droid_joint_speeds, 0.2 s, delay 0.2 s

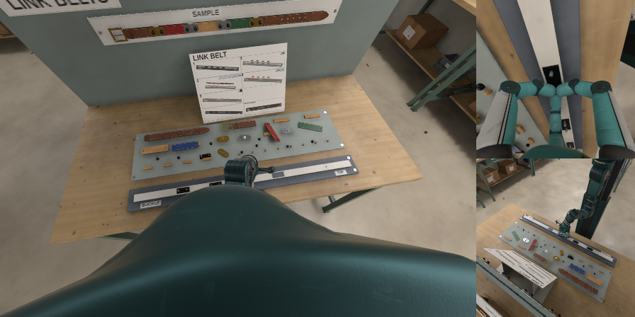R joints 10 -9 134 -16 -89 -153, 351 -67 16, 2 7 -100, -77 64 3, 3, tips 0 -10 136, 9 5 136, -8 4 136. Torso joints 695. Base. Head -8 62. Camera 93 -10 713, 46 -7 -89, -15 -99 0

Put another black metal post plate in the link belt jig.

[0.02, 0.06, 0.12, 0.01, -0.17, -0.06, 0.92, 0.000, -0.013, 0.000, 0.014, 0.008, 0.000, -0.013, 0.007, 0.001, 0.000, 0.000, 0.000, 0.00, 0.00, 0.00]
